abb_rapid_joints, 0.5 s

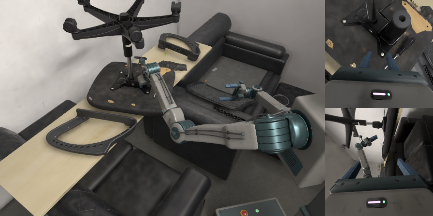R joints 37 -11 43 89 -79 -20, 692 98 871, 6 99 10, 17 8 -98, 110. L joints 44 31 66 23 -79 3, 770 570 949, 53 14 -84, 28 -96 2, 44. Torso joints 742. Camera -366 684 1865, 70 -13 -70, -19 -98 0
T_ROB_R: MoveAbsJ [36.9,-10.9,43.2,88.7,-79.4,-20.3], vmax, fine, tool0;
T_ROB_R: g_MoveTo 109.9;
T_ROB_L: MoveAbsJ [44.2,31.4,65.8,23.1,-79.4,3.1], vmax, fine, tool0;
T_ROB_L: g_MoveTo 44.0;
Set_torso [741.6];

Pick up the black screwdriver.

T_ROB_R: g_MoveTo 110.0;
T_ROB_L: MoveAbsJ [45.3,28.6,62.3,33.5,-76.9,-20.8], vmax, fine, tool0;
